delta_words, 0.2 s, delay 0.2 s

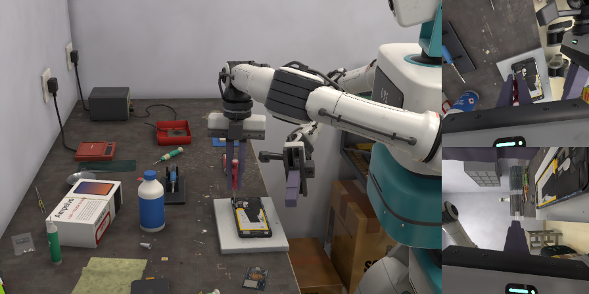R 160 560 978, -20 5 -98, 17 99 2, 0. L 40 571 1072, -1 99 -11, 100 0 -9, 11. Base. Camera 646, 0 41 91, 100 -1 0

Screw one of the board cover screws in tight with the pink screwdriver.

R right 0 open 1 L down 3 close 11 B500500500
